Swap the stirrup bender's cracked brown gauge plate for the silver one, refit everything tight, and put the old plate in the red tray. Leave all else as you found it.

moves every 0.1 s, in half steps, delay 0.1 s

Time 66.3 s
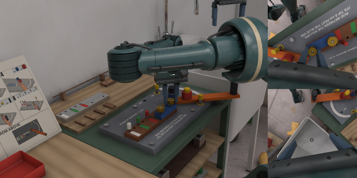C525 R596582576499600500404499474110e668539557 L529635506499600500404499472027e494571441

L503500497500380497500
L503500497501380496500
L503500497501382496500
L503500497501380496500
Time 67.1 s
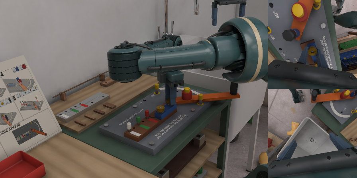C525 R595582576499600500404499474110e668539557 L529635505499600500543500410027e494571440

hold
L503500500501496499500
hold
L503500500501500499510
L503500500501502499507
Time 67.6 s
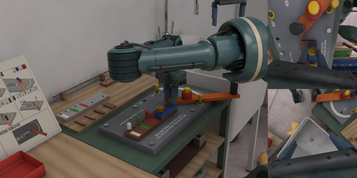C525 R595582576499600500404499474110e668539557 L529635505499600500562500421027e494571440

hold
hold
L500500500500508500500
L500500500500548500500
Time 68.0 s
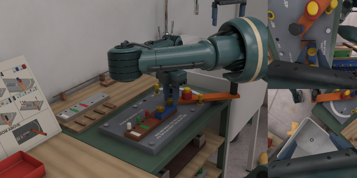C525 R596582576499600500404499474110e668539557 L529635505500600500561500421034e494570440

L500500500500592500500
L499500501501614501500
L499500501501618501500
L500500500501618501500
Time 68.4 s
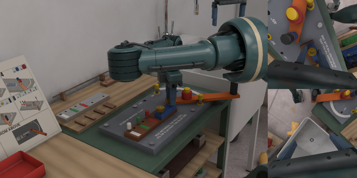C525 R596582576499600500404499474110e668539557 L529635505500600500511500401034e494570440

L500500500500620500500
L500500500499620501500
L500500500500620503500
L500500500501620501500
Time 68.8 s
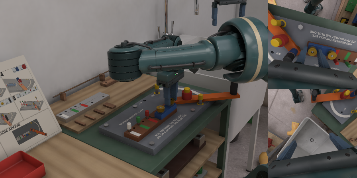C525 R596582576499600500404499474110e668539557 L529635505500600500431500428034e494570440

L501500499500620500500
L500500500500620500500
L500500500501620501500
L500500500501618501500
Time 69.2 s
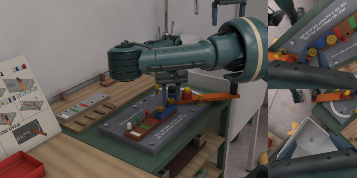C525 R596582576499600500404499474110e668539557 L529635505500600500400501507034e494570440

L500500500501620501500
L500500500499620501500
L499500499499620501500
L500500500501618501500
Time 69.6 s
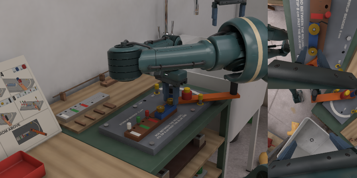C525 R596582576499600500404499474110e668539557 L529635505500600500441500581034e494570440

L500500500501620501500
L500500500501620501500
L500500500500618500500
L500500500500620500500
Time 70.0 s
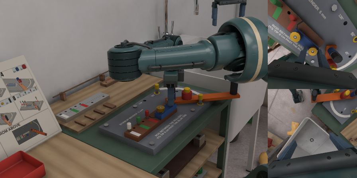C525 R596582576499600500404499474110e668539557 L529635505500600500524500597034e494570440

L500500500501620501500
L500500500501620501500
L500500500501612501500
L500500500500572500500
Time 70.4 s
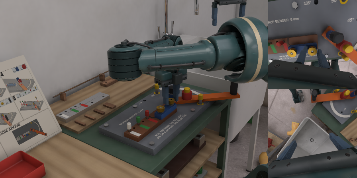C525 R596582576499600500404499474110e668539557 L529635505500600500590500544034e494570440

L500500500500528500466
hold
L500500500
hold
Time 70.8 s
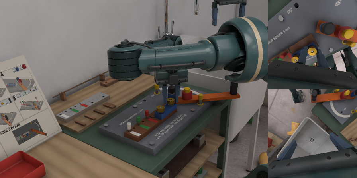C525 R595582576499600500404499474110e668539557 L529635505499600500599500514028e494570440

L500500500500492500500
L500500500500452500500
L500500500499406499500
L500500500499384499500
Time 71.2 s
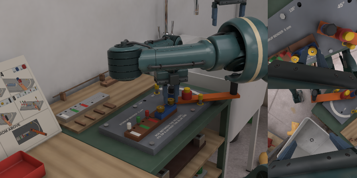C525 R596582576499600500404499474110e668539557 L529635505499600500596501527027e494570440

L500500500499382499500
L500500500500380497500
L500500500500380497500
L500500500500382497500
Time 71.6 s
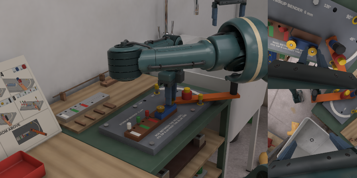C525 R596582576499600500404499474110e668539557 L529635505499600500542501591027e494570441

L501500499500380497500
L501500499499380499500
L501500499499380499500
L501500499499380499500
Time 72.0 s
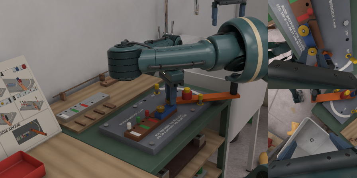C525 R596582576499600500404499474110e668539557 L529635506500600500458500591027e494570441

L501500499500380497500
L501500499500380497500
L501500499500382497500e500504497
L501500499500380497500
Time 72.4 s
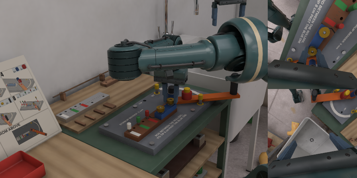C525 R596582576499600500404499474110e668539557 L529635506499600500404499527027e494570440

L501500499500380497500
L503500497500380497500
L503500497499380496500
L503500497501380496500
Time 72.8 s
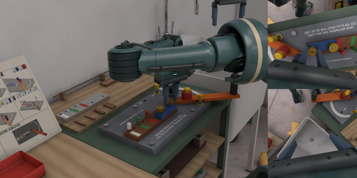C525 R596582576499600500404499474110e668540557 L529635506499600500418499443027e494570440

L503500497501380496500
L501500499500382497500
L503500500500380497500
L503500500500380497500
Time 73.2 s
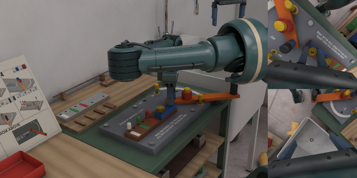C525 R595582576499600500404499474110e668540557 L529635506499600500491500400027e494570440

L503500500500388497500
L503500500501428499500
L503500500501472499500
hold
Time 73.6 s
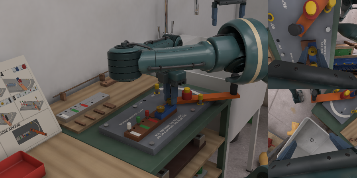C525 R595582576499600500404499474110e668540557 L529635505499600500560500420027e494570440

hold
L503500500501502499510
L503500500501502499507
hold
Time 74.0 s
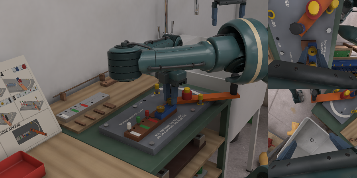C525 R595582576499600500404499474110e668540557 L529635505499600500562500422027e494570440

hold
L500500500500508500500
L500500500500548500500
L500500500500592500500
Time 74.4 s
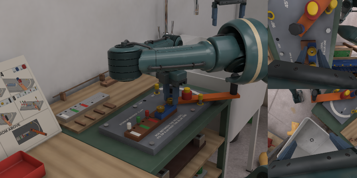C525 R596582576499600500404499474110e668540557 L529635505500600500560500420034e494570440

L499500501501614501500
L499500501501620501500
L500500500501620501500
L500500500500620500500
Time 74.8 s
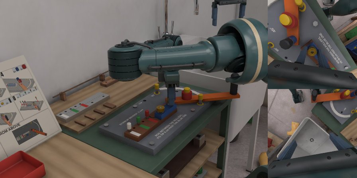C525 R596582576499600500404499474110e668540557 L529635505500600501489501401034e494570440

L500500500500620500500
L500500500501620501500
L501500499501618501500
L501500499500618503500
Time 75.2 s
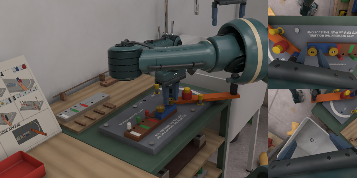C525 R596582576499600500404499474110e668540557 L529635505501600501417501445034e494569440

L500500500500618503500
L500500500500620500500
L500500500500618500500
L500500500501620501500
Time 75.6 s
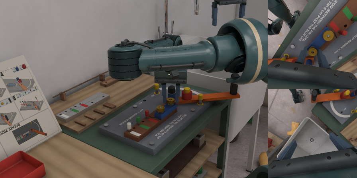C525 R596582576499600500404499474110e668540557 L529635505500600500402500518034e494569440

L500500500501620501500
L500500500501618501500
L500500500501620501500
L500500500501620501500
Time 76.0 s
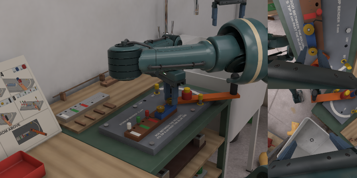C525 R596582576499600500404499474110e668540557 L529635505500600500460500591034e494569440

L500500500500618503500
L500500500500620503500
L500500500500620500500
L499500501500620500500
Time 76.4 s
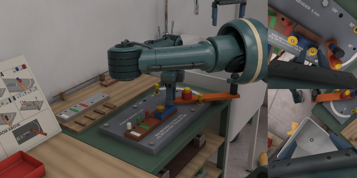C525 R596582576499600500404499474110e668540557 L529635505500600500545501590034e494570441

L499500501501618501500
L500500500501612501500
L500500500500570500500
L500500500500526500466
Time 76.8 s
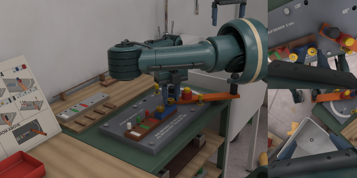C525 R596582576499600500404499474110e668540557 L529635505500600500597501525034e494570440

L500500500500504500500
hold
hold
L501500499500492500500
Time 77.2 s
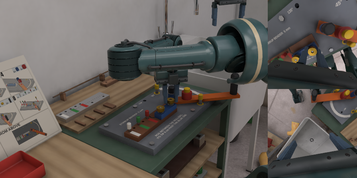C525 R595582576499600500404499474110e668540557 L529635505499600500599501514027e494570440

L501500499500452500500
L501500499499408499500
L501500499499386499500
L501500499499380499500
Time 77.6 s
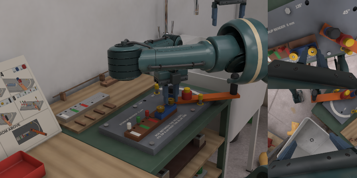C525 R596582576499600500404499474110e668540557 L529635505499600500589501545027e494570440

L501500499500380497500
L501500499500380497500
L501500499500380497500
L501500499500382497500
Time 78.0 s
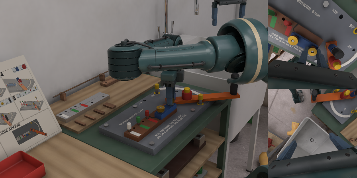C525 R596582577499600500404499474110e668540557 L529635506499600500522501598027e494570440

L501500499500382497500
L501500499500380497500
L501500499500380497500
L501500499500380497500
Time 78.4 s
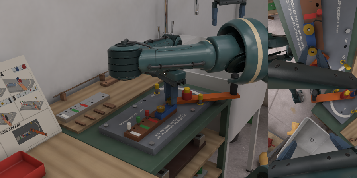C525 R596582576499600500404499474110e668540557 L529634506500600500439500580027e494569440

L501500499499380499500
L501500499500380497500e497506497
L501500499500380497500
L501500499499380496500
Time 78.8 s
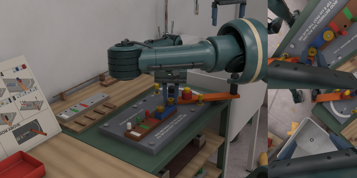C525 R595582576499600500404499474110e668540557 L529634506499600501400499505027e494569440

L501500499499382496500
L501500499499382496500
L501500499500380497500
L501500499500380497500
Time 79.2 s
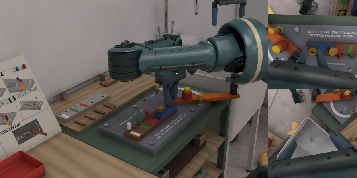C525 R596582576499600500404499474110e668540557 L529634506499600500432499427027e494570440

L501500499500380497500
L501500499500380497500
L501500499501380499500
L501500499501386499500
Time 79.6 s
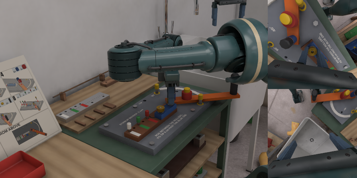C525 R596582576499600500404499474110e668540557 L529634506499600500512500401027e494570440

L501500499501428499500
L501500499501472499500
hold
hold
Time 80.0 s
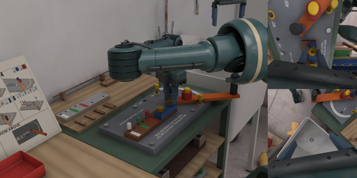C525 R595582576499600500404499474110e668540557 L529634505499600500562500421027e494570440

L501500499501502499510
L501500499501502499507
hold
L499500501500500500500
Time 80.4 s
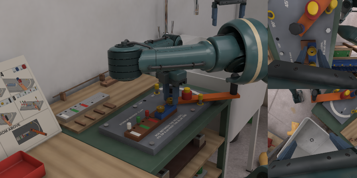C525 R596582576499600500404499474110e668540557 L529634505500600500561500421034e494570440

L499500501500526500500
L501498501501572501500
L500498500501606501500
L500500500500616500500
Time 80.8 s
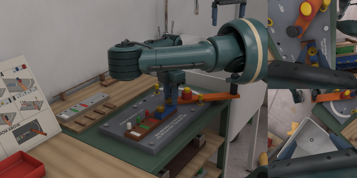C525 R596582576499600500404499474110e668540557 L529634505500600500541501409034e494569440

L500502500500620500500
L500500500501620501500
L500500500501618501500
L500500500501620501500
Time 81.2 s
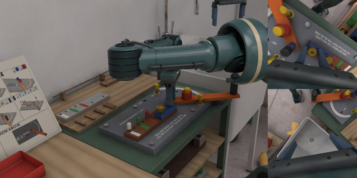C525 R595582576499600500404499474110e668540557 L529634505500600501458501409034e494569440

L500500500500620503500
L500500500500620503500
L500500500500620500500
L500500500500620500500
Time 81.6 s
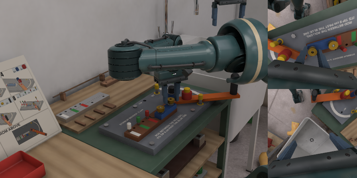C525 R596582576499600500404499474110e668540557 L529634505500600500403500474034e494569440

L500500500501618501500
L500500500501620501500
L500500500501620501500
L500500500500620503500
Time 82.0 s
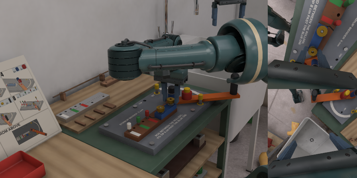C525 R596582576499600500404499474110e668540557 L529634505500600500418500557034e494569440

L500500500500620503500
L500500500500620500500
L500500500500620500500
L500500500501620501500
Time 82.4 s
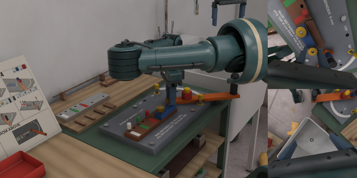C525 R596582576499600500404499474110e668540557 L529634505500600499491501600034e494570440

L500500500501620501500
L500500500501618501500
L500500500501620501500
L500500500501620501500
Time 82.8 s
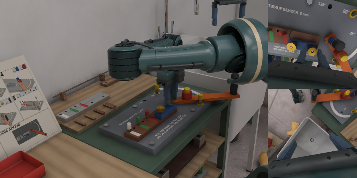C525 R596582576499600500404499474110e668540557 L529634505500600500571500571034e494569440

L500500500500592500500
L500500500500548500500
L500500500500514500466
hold
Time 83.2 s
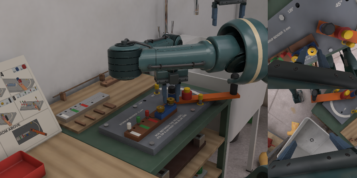C525 R596582576499600500404499474110e668540557 L529634505500600500599500514034e494569440

hold
hold
L501500499500472500500
L501500499499426499500
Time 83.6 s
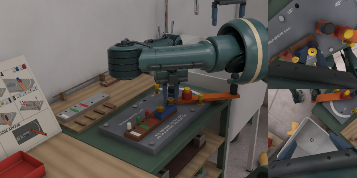C525 R595582576499600500404499474110e668540557 L529634505499600500599501513027e494569440

L501500499499394499500
L501498499499382499500
L501498499499380499500
L501498499500382497500
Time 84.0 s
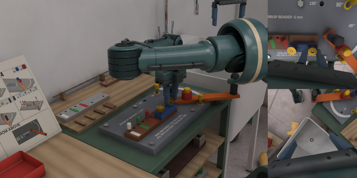C525 R596582576499600500404499474110e668540557 L529634505499600500569501572027e494569440

L501498499500380497500
L501498499500380497500
L501498499500380497500e497504497
L501498499500380497500
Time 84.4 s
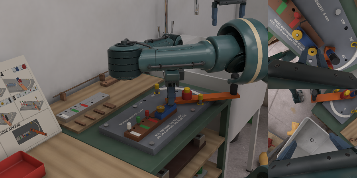C525 R596582577499600500404499474110e668540557 L529634506499600500490500599027e494569440

L501498499500380497500
L501496499500380497500
L501496499500380497500
L501496499500380497500
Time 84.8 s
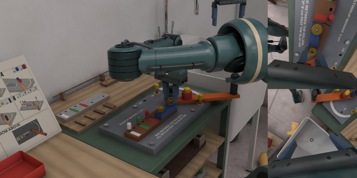C525 R595582576499600500404499474110e668540557 L529634506500600500417500556027e494570440

L501496499500380497500
L501496499499382496500
L501496499499380496500
L503496497500380497500
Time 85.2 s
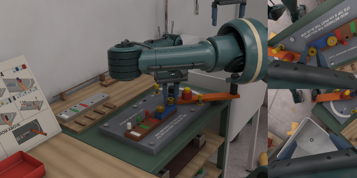C525 R595582576499600500404499474110e668540557 L529634506499600501401499483027e494570440

L503496497500380497500
L503496497500380497500
L501494499500380497500
L501494499501382496500
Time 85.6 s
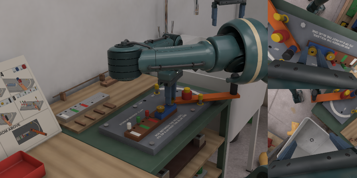C525 R595582577499600500404499474110e668540557 L529634506499600500460500409027e494570440

L501496499500380497500
L503498500499380499500
L501500499499406499500
L501500499500452500500
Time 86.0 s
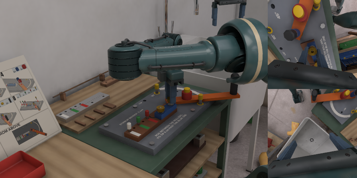C525 R595582576499600500404499474110e668540557 L529633505500600500544500410027e494569440

hold
hold
hold
L500480500
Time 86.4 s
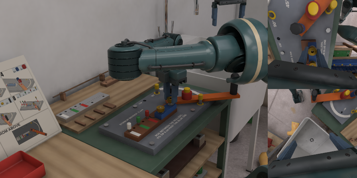C525 R595582576499600500404499474110e668540557 L529633505499600500562501421027e494569440

L499464501501504499500
L492466509500524500500
L482480521500548500500
L464498540500572500500
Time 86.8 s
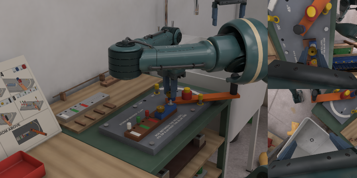C525 R596582576499600500404499474110e668540557 L528628507500600500551500414027e494568440

L451510553501588501500
L444516563501600501500
L440516567501606501500e495544545
L437516570501610501500
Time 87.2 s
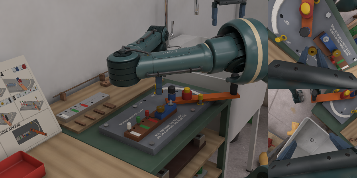C525 R596582576499600500404499474110e668540557 L517630518501600500488500401027e493576446

L437516567503610503500
L439518566503608503500
L439518569503610503500
L439518569500610503500
